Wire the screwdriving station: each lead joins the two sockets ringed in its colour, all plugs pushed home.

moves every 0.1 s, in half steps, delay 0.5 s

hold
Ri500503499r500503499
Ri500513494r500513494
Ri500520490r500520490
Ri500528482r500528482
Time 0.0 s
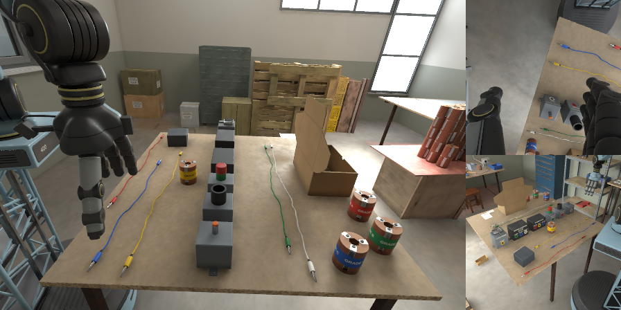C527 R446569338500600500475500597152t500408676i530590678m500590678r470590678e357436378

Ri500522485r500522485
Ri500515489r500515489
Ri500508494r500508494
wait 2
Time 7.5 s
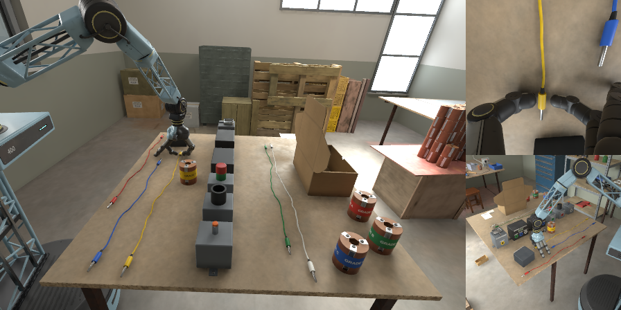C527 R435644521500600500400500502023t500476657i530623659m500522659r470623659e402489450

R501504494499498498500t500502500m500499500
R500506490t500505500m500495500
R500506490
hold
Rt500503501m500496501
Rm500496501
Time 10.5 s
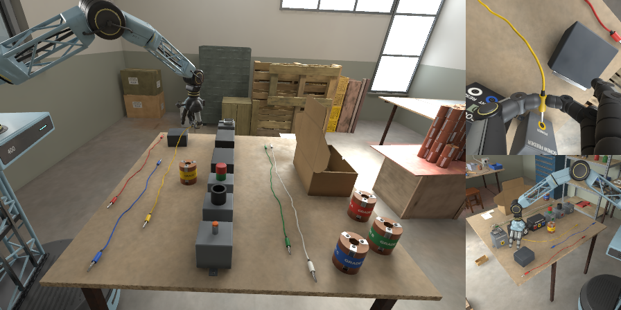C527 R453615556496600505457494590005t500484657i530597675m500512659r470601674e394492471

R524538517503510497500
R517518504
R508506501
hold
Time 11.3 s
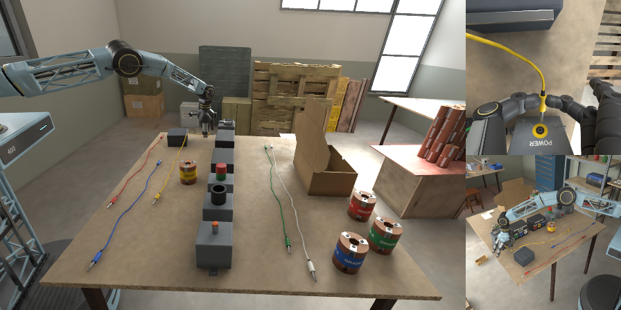C527 R465636575499600510499490600005t500484657i530595676m500512659r470601674e395522488

hold
R502500499
R506498498500502500500
R509498498
R510498497
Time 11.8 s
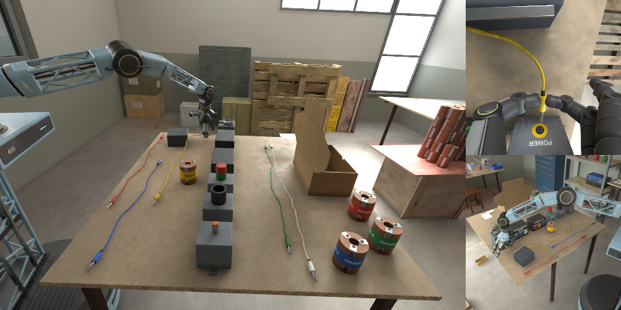C527 R465636575500600510499490600005t500484657i530595676m500512659r470601674e395522488

R510498497
R509498498499502498500
R510498500
R508500501500500500500
R512500498
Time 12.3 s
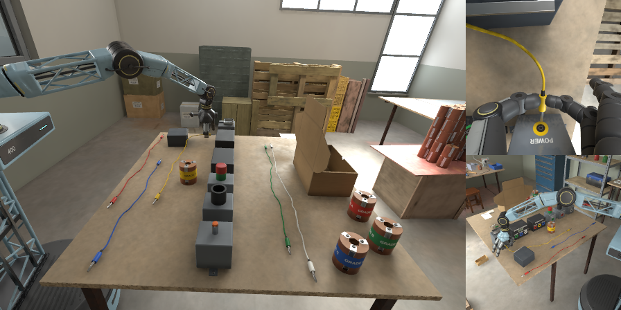C527 R467636575500600510500490600005t500484657i530595676m500512659r470601674e396523488

R512500498
R511500501
R511500501
R510498500
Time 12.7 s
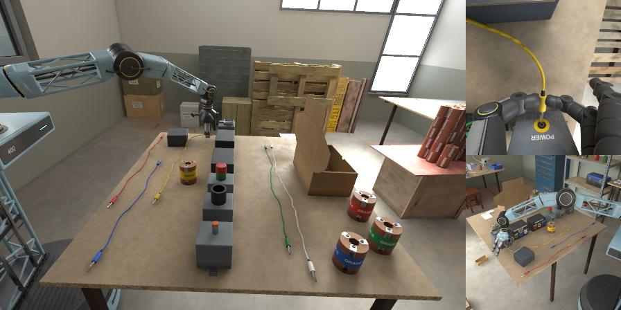C527 R469636575500600509500491600005t500484657i530595676m500512659r470601674e396525488

R510498500
R512498498500498497500
R512500498499494493500
R510498500501492489500
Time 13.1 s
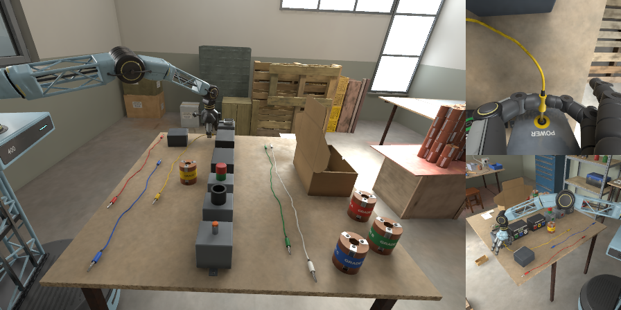C527 R471636575500600509500491600005t500484657i530595676m500512659r470601674e397528488

R511498501501490489500
R514496499502492490500
R514498499501494492500
R510496500501494494500
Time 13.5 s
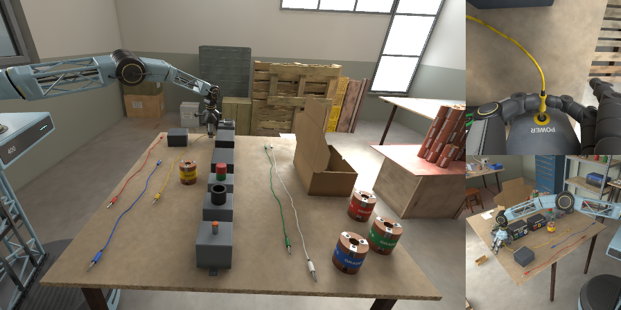C527 R473636575502600509498491600005t500484657i530595676m500512659r470601674e397529489

R508496501
hold
hold
R503498500t500514492m500477485
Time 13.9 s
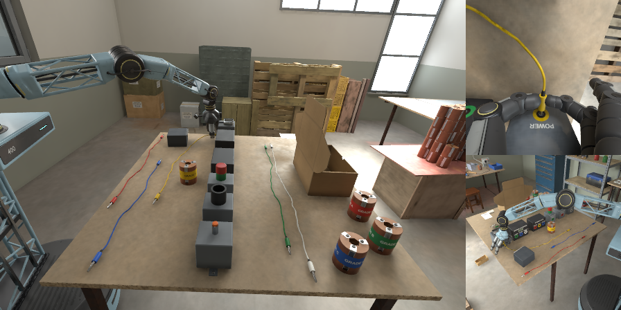C527 R475636575508599511492490599005t500484657i530595676m500512659r470601674e396526488

R502500499t500505498m500491496
R499500498500500497500t500499500m500499500
R494500499501498494500m500500499
R487500500500494487500t500499499m500500499
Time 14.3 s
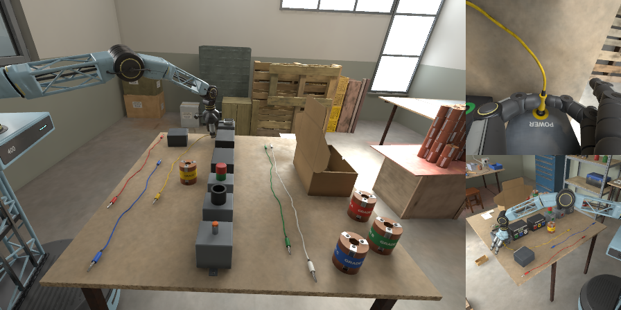C527 R476636575509599511491490599005t500484657i530595676m500512659r470601674e396525488

R480502498502492483500t500504499i500529482m500495498r500523483
R477500498501492486500t500512494i500524486m500482490r500518488
R483500498501496492500t500519490i500512493m500472482r500508494
Rt500519489i500495504m500472480r500492505
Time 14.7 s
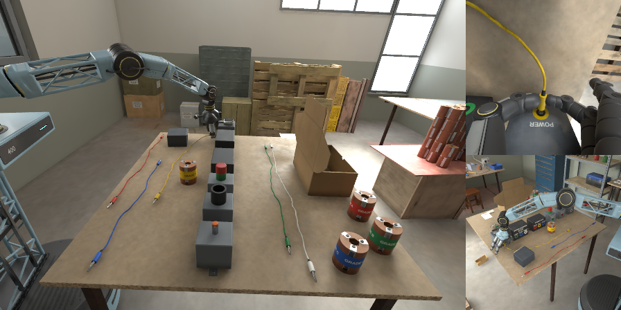C527 R475636575511599511490490599009t500482657i530595676m500514660r470601674e396523488

Rt500517490m500474482r500492506
Rt500517490i500492505m500474482r500492505
Rt500519488i500497502m500471479r500492505
Rt500520487i500498501m500469477r500492505
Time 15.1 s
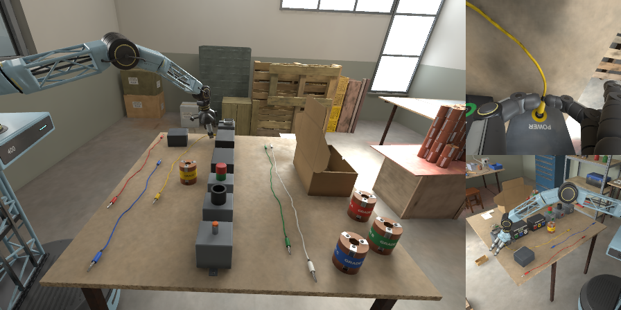C527 R472636575520597513485490598004t500484657i530617663m500511659r470617663e392513488

Ri500496502m500469476r500492505
R498498501t500521486r500494503
R506498501i500495503r500497501
R511498501i500495503r500499500
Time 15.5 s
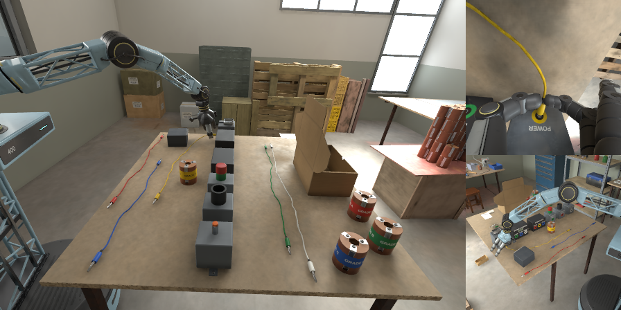C527 R472636574520597513485490598002t500485657i530607670m500511660r470606671e392513488

R520496502i500495502r500497501
R525496502
R530496501
R530498499i500496501r500498501
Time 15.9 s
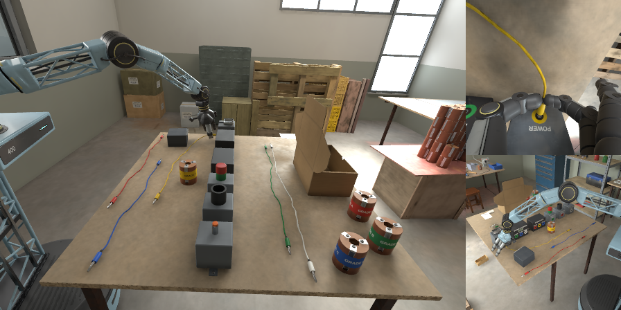C527 R472636574520597512485490598001t500486657i530604672m500510660r470598675e392514488

R533496499
R536498499
R536496499
R536496499
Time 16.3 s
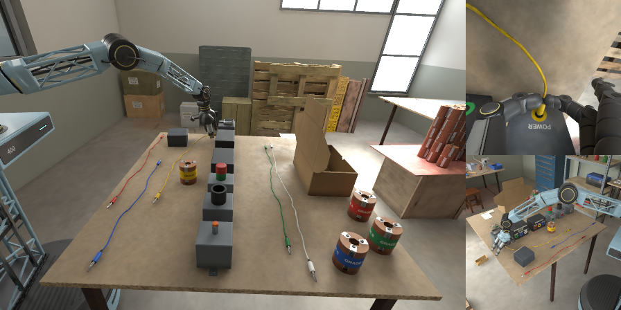C527 R475636575519597512485490598001t500486657i530598675m500511660r470596676e393517488

hold
hold
R516498497
R499500498
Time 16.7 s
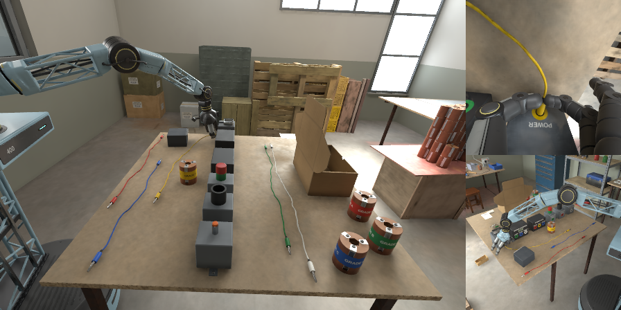C527 R475636575519597512485491598002t500486657i530594676m500511660r470595676e394518489

R494500499
R494500499t500520487
Rt500513491i500508497m500477484r500508496
R498502501t500500498i500519490m500496494r500519490
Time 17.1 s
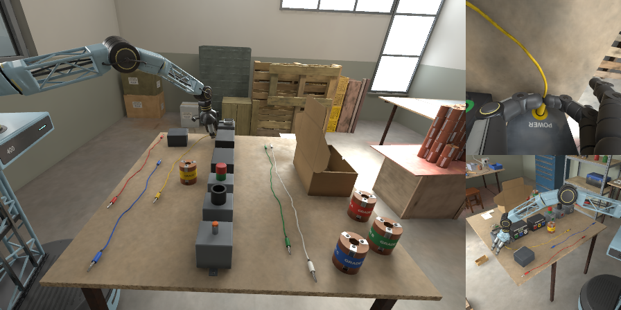C527 R475636575520597512485490598002t500486657i530594676m500511660r470594676e393517488

R496500501500498500500t500490502i500523486m500510500r500523486
Rt500488502i500519487m500513500r500520486
R494498499500498500500t500488502i500514489m500514502r500514489
R496498498t500494500i500509493m500507501
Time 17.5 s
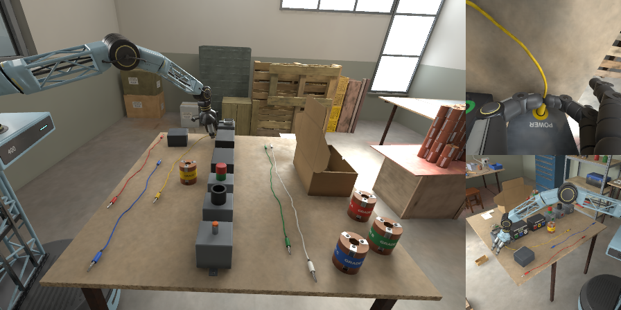C527 R475636575520597513485490598001t500486657i530596675m500511660r470596676e393515488

R499496498t500498499m500501500
R499494496t500501499
R496486495
R492474491m500499500
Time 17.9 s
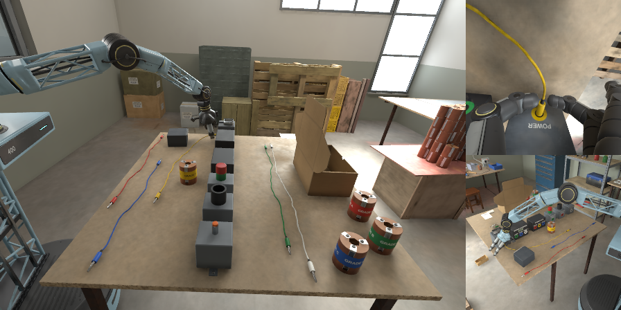C527 R474636575520597513484490598022t500477659i530620661m500522660r470620661e393515488

R490444475498500501500
R489416455
R490396438498500504500
R496392429498502507500
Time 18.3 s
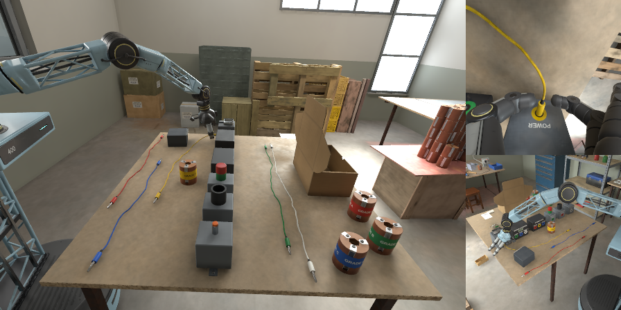C527 R473635574520597513484490598025t500475657i530625657m500523660r470625657e392513488

R499394420496502508500
R501398413494502508500
R501410401494500508500
R501430391495500509500
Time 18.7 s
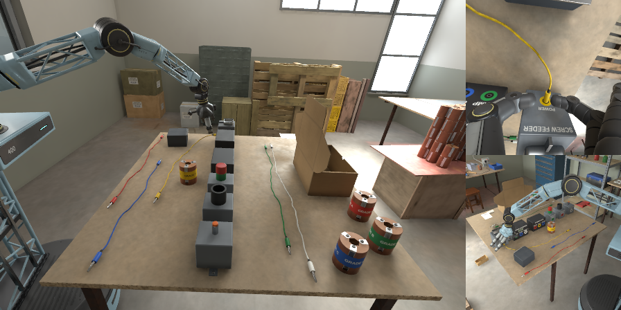C527 R471619566519597512484491598024t500475657i530625657m500523660r470625657e390497481

R501456375495500509500
R501476369495502509500
R500492368495502509500
R502498367495500509500
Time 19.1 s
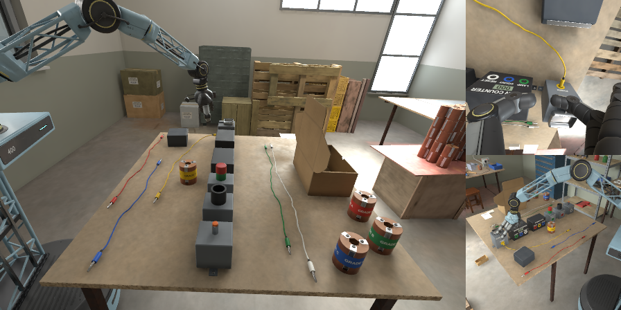C527 R471598549515598510485493599024t500475657i530625657m500523660r470625657e388479467

R500500365494500508500
R500498365494502508500
R499500366494502508500
R500502368494500508500
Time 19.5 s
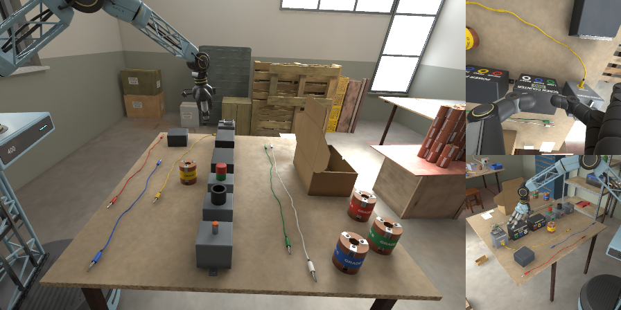C527 R471592522510599507486495599024t500475657i530625657m500523660r470625657e387468451

R501510369495500507500
R501524375497500505500
R499558395497500505500
R500592425
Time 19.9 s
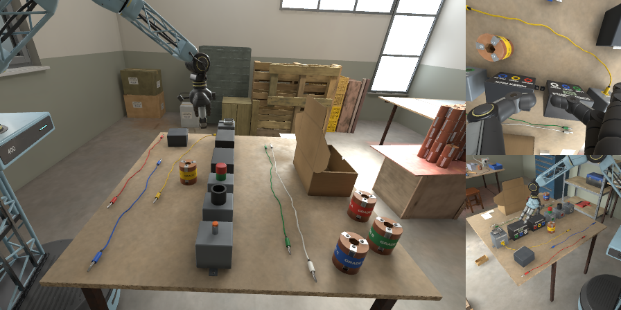C527 R471592494505600503486498599024t500475657i530625657m500523660r470625657e386462436

R501618460
R499626486498500501500
R499626498
R498620501
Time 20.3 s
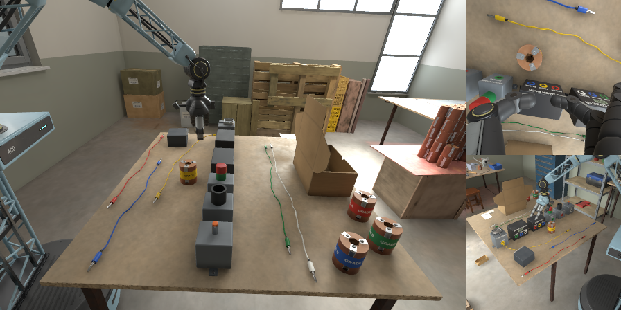C527 R471598468501600501486499599024t500475657i530625657m500523660r470625657e387461424

R498594501
R497564500
R492536499
R484520500
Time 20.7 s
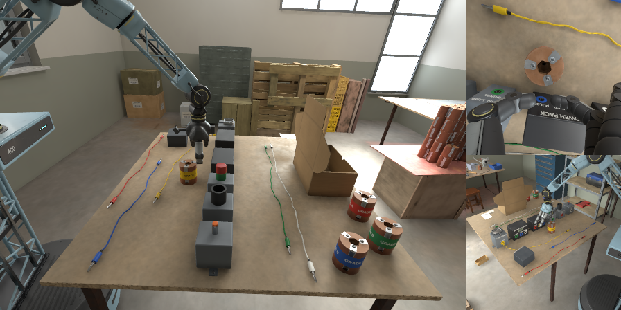C527 R471624463500600500486500599024t500475657i530625657m500523660r470625657e398473425

R477508498
R475500498
R473498499
R472498500
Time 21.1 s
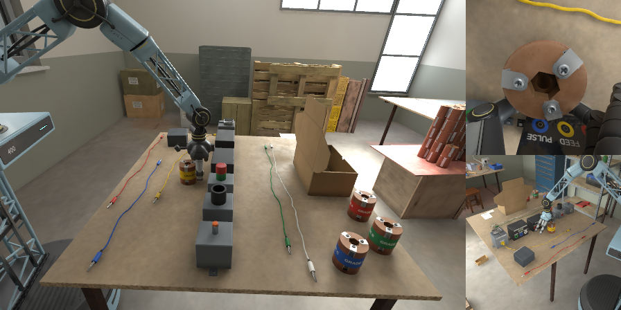C527 R471639463500600500486500599024t500475657i530625657m500523660r470625657e404482427

R472500500
R470500499
R472500497
R476500496
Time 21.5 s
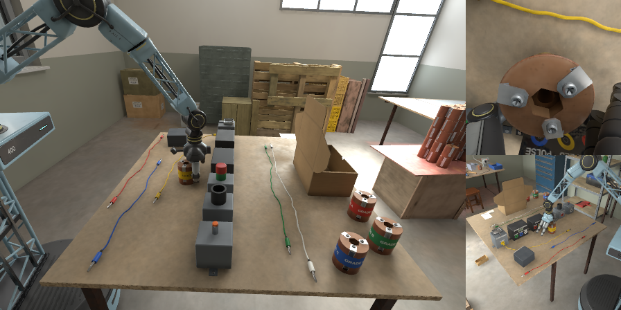C527 R466640462500600500486500599024t500475658i530625657m500523660r470625657e402480428

R485500497t500500501
hold
hold
R500500500
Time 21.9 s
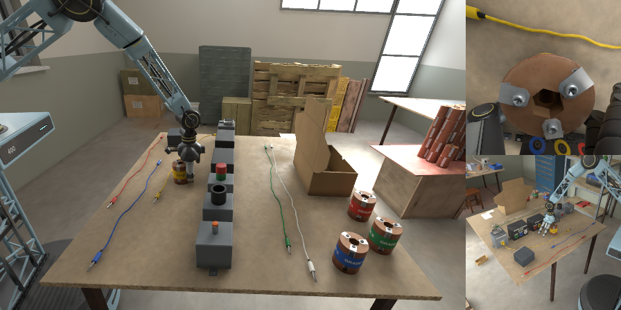C527 R460640462500600500486500599024t500475658i530625657m500523660r470625657e400477428

hold
R503496500t500500499
R506488501
R508464501
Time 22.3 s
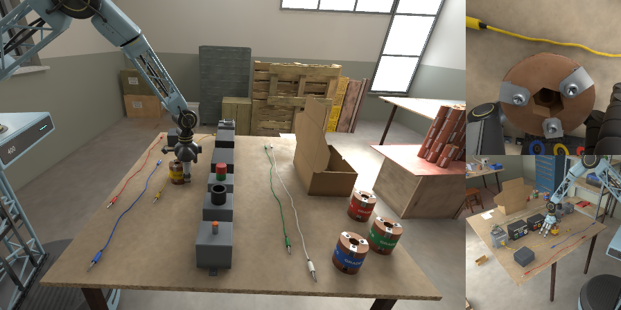C527 R458640462500600500486500599024t500475658i530625657m500523660r470625657e400476429

R508438501
R507408502500502500500
R502390499500508500500
R491392486500528500500
R477408472501550502500
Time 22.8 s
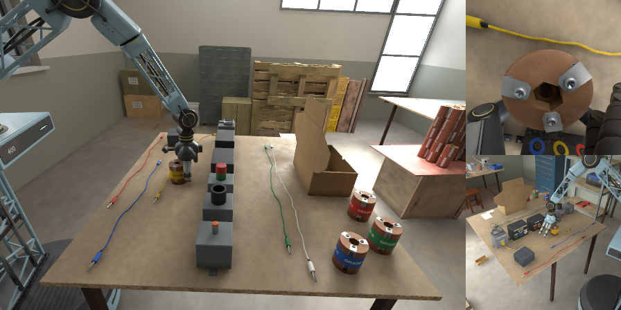C527 R459637462500600500486500599024t500475658i530625657m500523660r470625657e398474428

R466440458501562502500
R460466448500564500500
R457492445498564501500
R457508448500564503500
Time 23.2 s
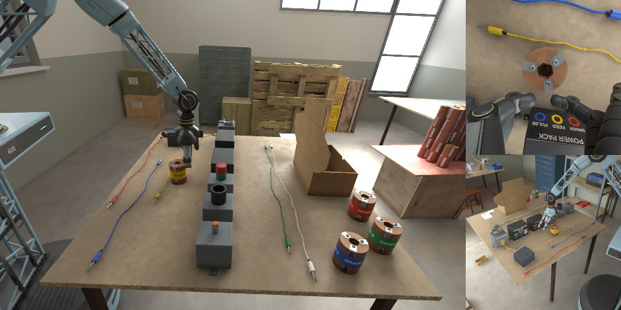C527 R459616461501600500495500600024t500475658i530625657m500523660r470625657e388462425

R459522451501564502500
R462532454500562500500
R464540457500562500500
R468548461498562501500
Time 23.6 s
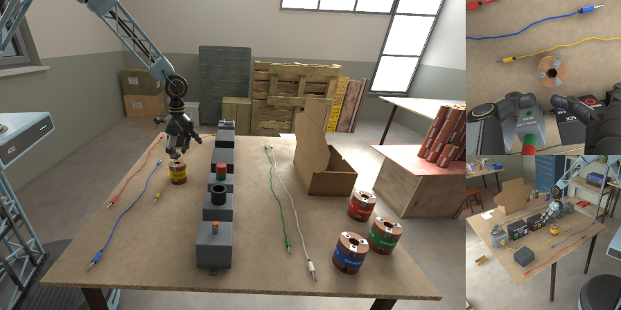C527 R451607451501600500540500592024t500475658i530625657m500523660r470625657e378452424

R471556464500562500500
R472562466500562500500
R472568466500560500500
R475568466500554500500
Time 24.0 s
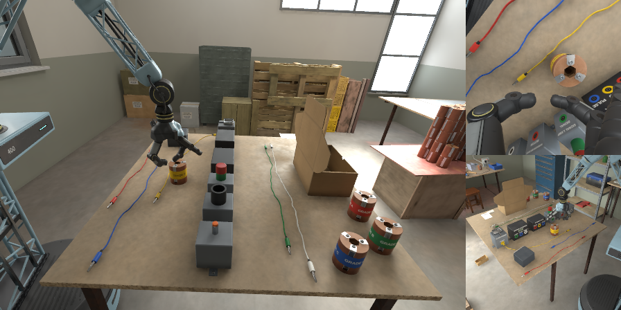C527 R443614441500600500577499563024t500475658i530625657m500523660r470625657e376451425

R481556477500534500500
R490538485499516498500
R495522494
R497510500
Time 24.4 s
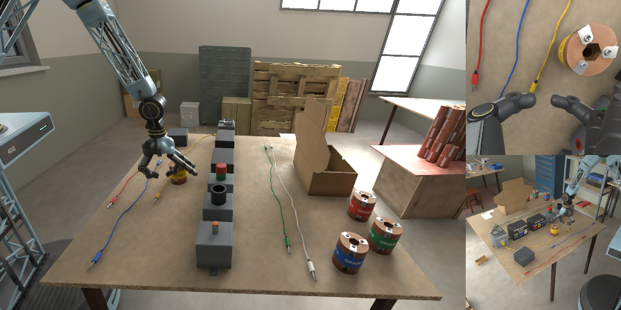C527 R437627433500600501597500522024t500475658i530625657m500523660r470625657e381456428

R500504500500500500500
hold
hold
hold
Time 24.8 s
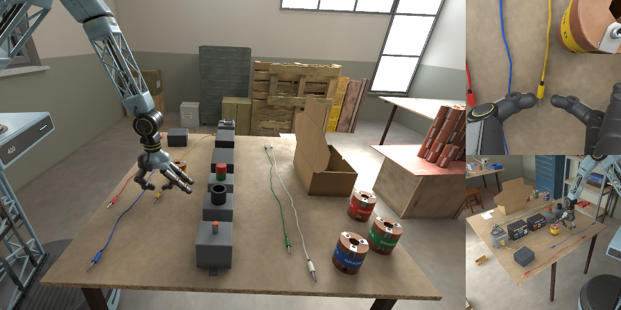C527 R435636430500600500600500505024t500475658i530625657m500523660r470625657e386461429

R495514504500510500500
R495528507500518500500
R496536508500514500500
R500532503500506500500t500501500m500498500
R500522500t500505500m500495500
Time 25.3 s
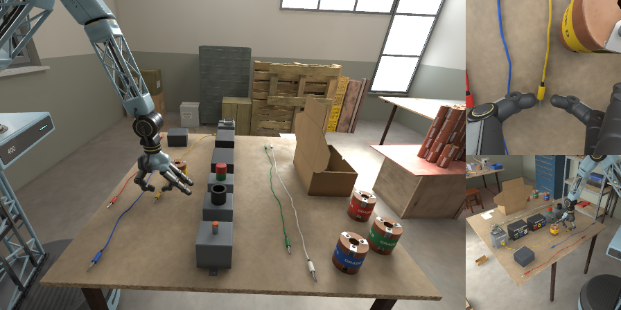C527 R435636430500600500600500505024t500475658i530625657m500523660r470625657e387461429

R500510500
Rm500495500
Rt500503500m500495500
R500502500t500503500m500495500
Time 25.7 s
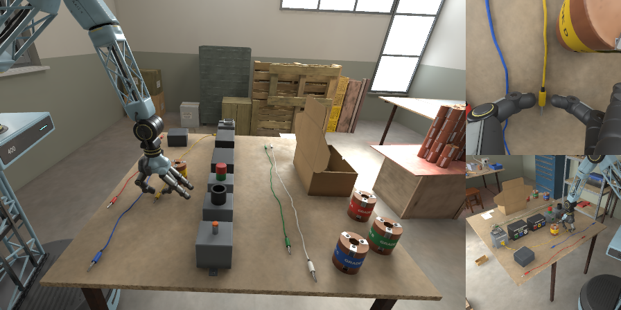C527 R434642431500600500600500496024t500475658i530625657m500523660r470625657e391466431

Rt500503500m500495500
Rt500504500m500499500
Rt500506497i500498502m500489494r500498501
Rt500513492i500494505m500478486r500495504
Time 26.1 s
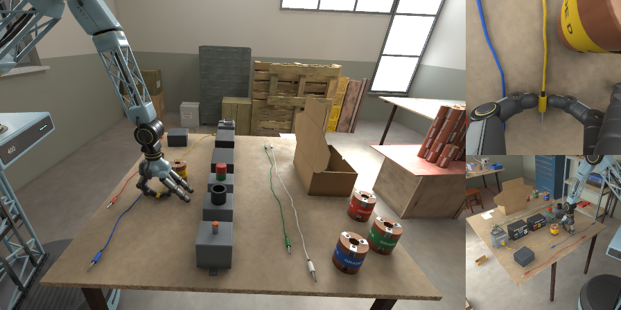C527 R434644431500600500600500496015t500480658i530625657m500517660r470625657e392467431

Rt500518487i500492506m500469477r500493506
Ri500492506m500471479r500492506
Rt500519488i500492506m500470479r500492506
R499496498i500492506r500492506
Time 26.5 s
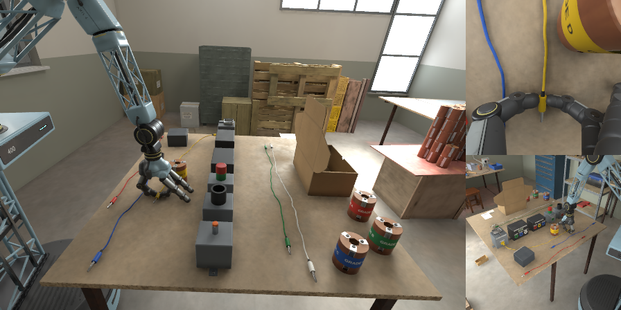C527 R434644431500600500600500496010t500482658i530625657m500514660r470625657e392467431

R497478500501498502500i500492506r500492506
R497454500501492502500t500519488i500492505r500492505
R500420500500480500500i500492505r500492505
R501396502499466498500i500492505r500492505
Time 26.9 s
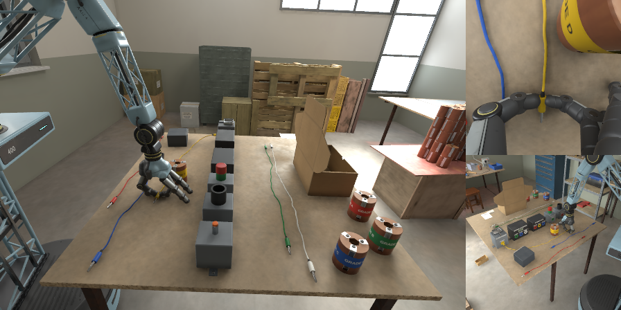C527 R434644431501600500600499496005t500483656i530619662m500512658r470618662e392467431

R505382509500454497500i500492505r500492505
R512386518502448499500i500492505r500492505
R531408544500442500500i500492504r500494503
R550434570500440500500
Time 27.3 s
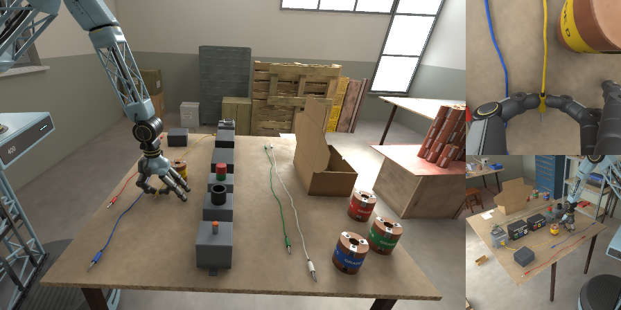C527 R434638431501600501600499500005t500483657i530610668m500512659r470609669e385460429

R562466588502438499500
R566486593503438497500i500497501r500497501
R568498595503438497500
R566504596503438497500
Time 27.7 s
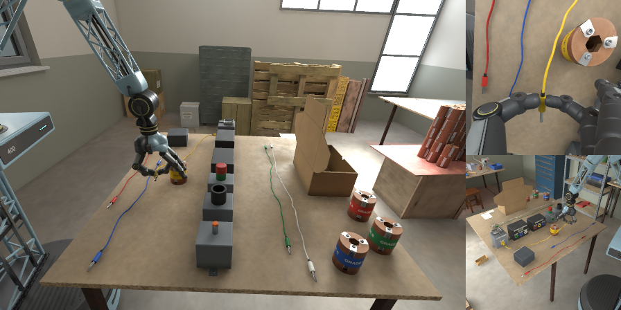C527 R436614434503600502594497534005t500483657i530601674m500512659r470600674e370447425

R566514596505438496500
R563528593506440498500
R551558575504444499500
R535588549504448499500
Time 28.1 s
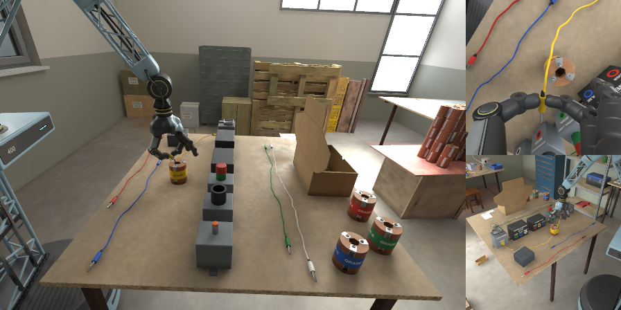C527 R448607452503600504569495572005t500483657i530595676m500512659r470596676e375451426

R519604523505456496500
R511600507505464496500
R507574499503480497500
R507544499502492499500
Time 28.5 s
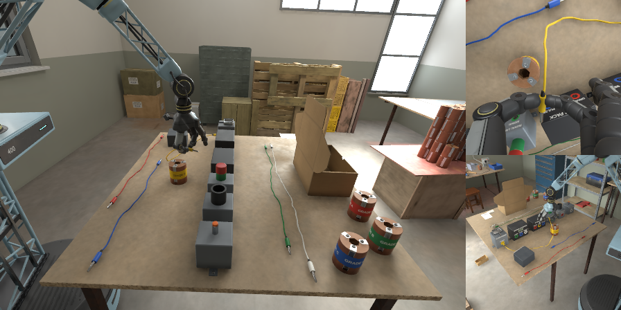C527 R461611472501600507531493595005t500483657i530594676m500512659r470595676e389463429

R504520499
R502508499
R502502499
hold
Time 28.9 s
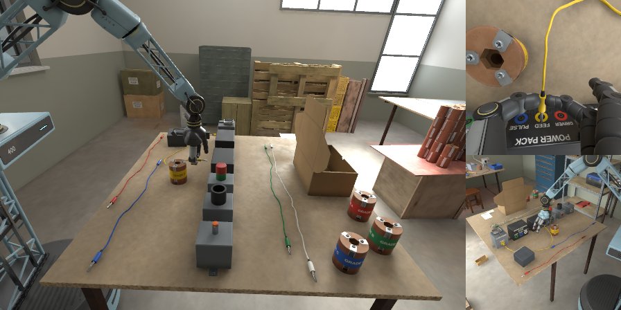C527 R465631477500600509501491600005t500483657i530594676m500512659r470595676e401478428

hold
R502500499
R506500495500502500500
R509500495
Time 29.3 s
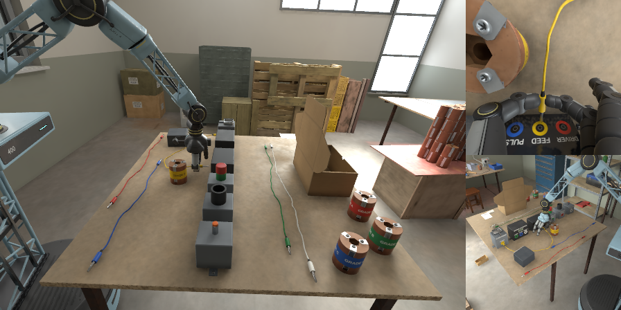C527 R467636477500600510499490600005t500483657i530594676m500512659r470595676e402480428

R510500497
R510500500
R510500500
R510500500
R510500500
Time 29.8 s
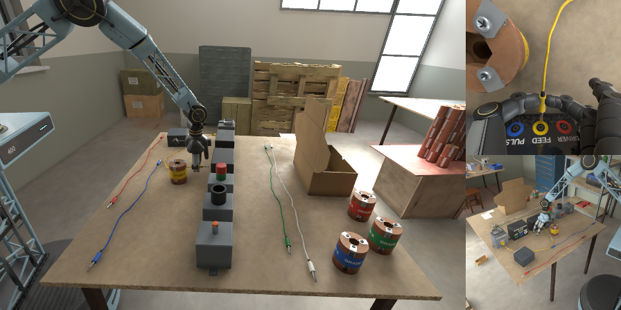C527 R467636476500600510500490600005t500483657i530594676m500512659r470595676e403480427

R511500501
R511500501
R510500500
R509500498
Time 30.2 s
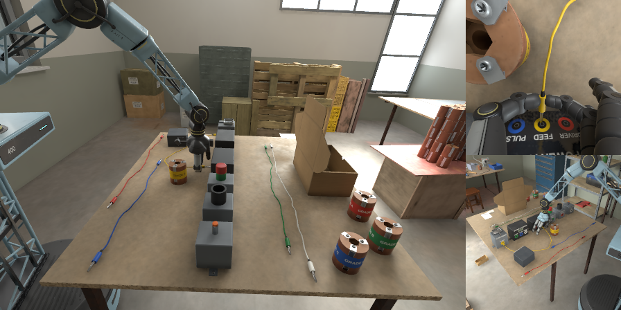C527 R470636476500600510500490600005t500483657i530594676m500512659r470595676e403481427

R510500500500498497500
R512498498501496494500
R512498498501494492500
R512498498501492489500
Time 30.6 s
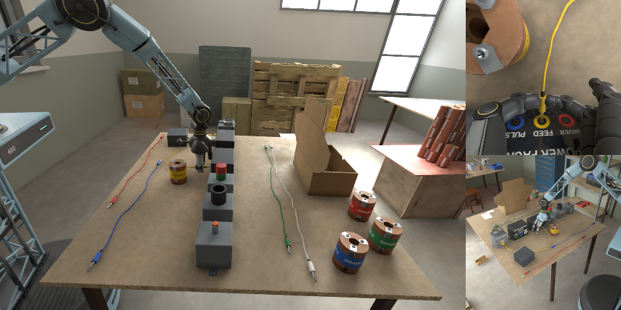C527 R472636477500600510500490600005t500483657i530594676m500512659r470595676e404483427

R512500498501492489500
R513498500501492492500
R513498500
R510498500500498497500
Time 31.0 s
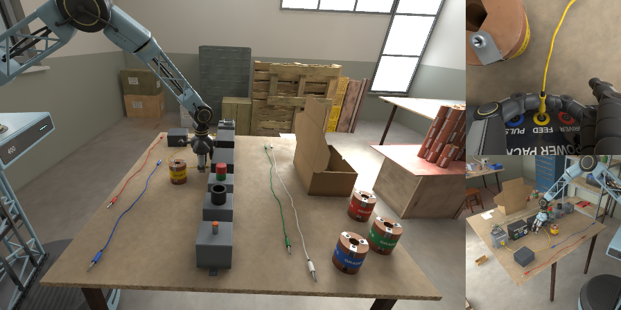C527 R474636476502599510498490599005t500483657i530594676m500512659r470595676e404483427

hold
hold
hold
R504498499t500510494m500483491
